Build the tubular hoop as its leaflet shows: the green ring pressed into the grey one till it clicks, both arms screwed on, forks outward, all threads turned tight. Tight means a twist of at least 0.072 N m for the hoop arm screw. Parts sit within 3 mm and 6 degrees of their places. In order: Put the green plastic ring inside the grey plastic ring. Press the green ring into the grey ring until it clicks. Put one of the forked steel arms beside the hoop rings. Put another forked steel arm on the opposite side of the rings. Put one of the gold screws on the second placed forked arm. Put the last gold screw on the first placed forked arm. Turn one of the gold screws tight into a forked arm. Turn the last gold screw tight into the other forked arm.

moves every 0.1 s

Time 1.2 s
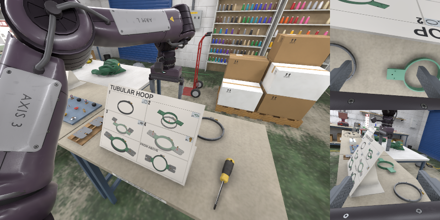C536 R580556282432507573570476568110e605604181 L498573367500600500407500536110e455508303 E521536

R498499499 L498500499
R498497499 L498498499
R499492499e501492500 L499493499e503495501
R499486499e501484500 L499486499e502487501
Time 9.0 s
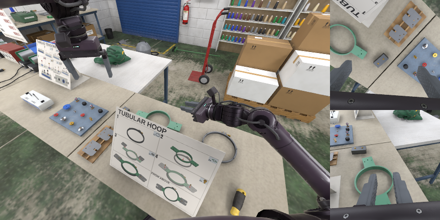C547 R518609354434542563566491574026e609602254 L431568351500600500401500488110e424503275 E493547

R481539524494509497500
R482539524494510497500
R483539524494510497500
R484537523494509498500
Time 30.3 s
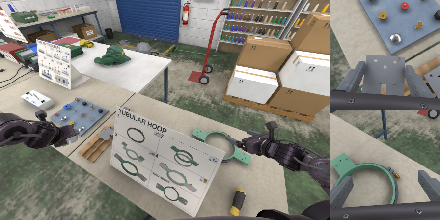C547 R584633331477561576596501528110e604598203 L382635330472582550587500549067e367553232 E493547

B502506483
B503511470
B504515459
B506519450
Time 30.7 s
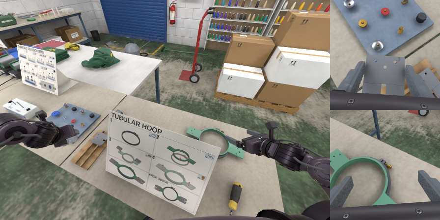C547 R584633331477561576596501528110e605598205 L382635330472582550587500549067e367553230 E493547

B507522441
B508524434
B509525430
B510526427
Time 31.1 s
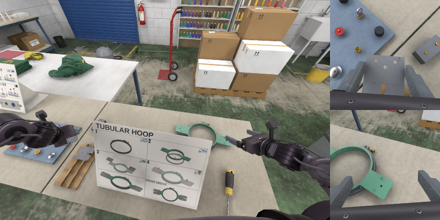C547 R584633331477561576596501528110e605598206 L382635330472582550587500549067e368553229 E493547

B510527425
B509527426
B508525429
B508523434
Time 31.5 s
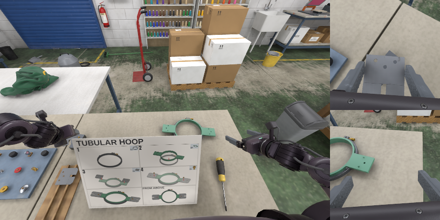C547 R584633331477561576596501528110e606598206 L382635330472582550587500549067e368553229 E493547

B507521441
B506519450
B505515459
B504511470
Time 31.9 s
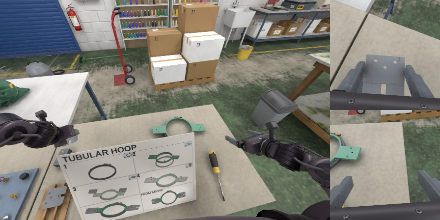C547 R584633331477561576596501528110e605598204 L382635330472582550587500549067e368553231 E493547

B502506482
L502498499
hold
hold
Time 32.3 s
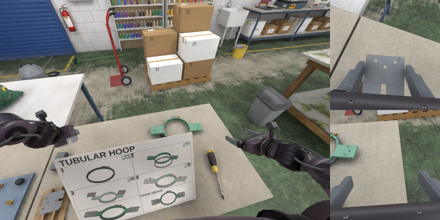C547 R584633331477561576596501528110e603598203 L382635330472582550587500549067e366553233 E493547

hold
hold
L502494500500508500500
L506488501500516500500
